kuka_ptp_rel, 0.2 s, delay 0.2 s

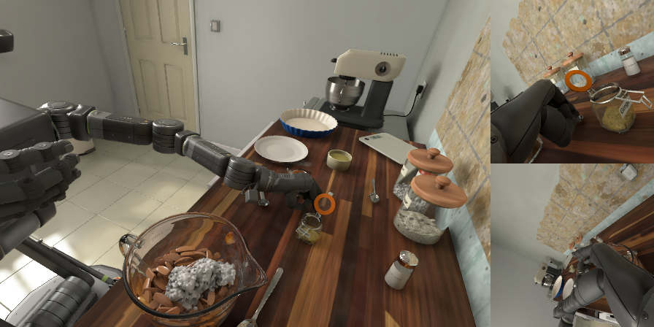R joints 75 29 8 113 76 -86 100, 486 -193 1252, 12 99 7, 99 -11 -12, 96, tips 15 -12 123, 21 106 124, 4 106 125, -13 107 122, -28 104 102. L joints 94 14 -80 46 12 -42 82, 859 153 935, 65 -1 -76, -74 -25 -63, 0, tips 21 -44 80, 17 -47 124, 6 -44 74, -10 -40 66, -22 -39 60. Torso joints 173. Camera 767 -375 1385, -16 83 -54, 97 22 5

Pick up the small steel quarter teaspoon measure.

L: PTP_REL {A1 -0.41, A2 0.06, A3 -0.31, A4 0.05, A5 -0.60, A6 0.17, A7 0.82}
